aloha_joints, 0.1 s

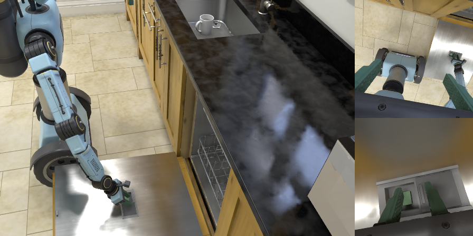R joints 19 50 -88 36 -141 -19 52, 296 -572 39, 52 0 -85, 0 -100 0, 39. L joints 141 -16 -120 35 -28 109 -132, 416 -69 836, 0 0 -100, 0 -100 0, 110. Torso joints 16. Camera 220 -1537 1504, 21 69 -69, 97 -25 5
[2.457, -0.280, -2.096, 0.609, -0.484, 1.899, -2.304, 1.00, 0.325, 0.877, -1.544, 0.620, -2.465, -0.328, 0.901, 0.35, 0.016]

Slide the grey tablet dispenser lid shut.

[2.457, -0.280, -2.096, 0.610, -0.483, 1.898, -2.304, 1.00, 0.299, 0.894, -1.481, 0.689, -2.437, -0.278, 0.826, 0.35, 0.016]
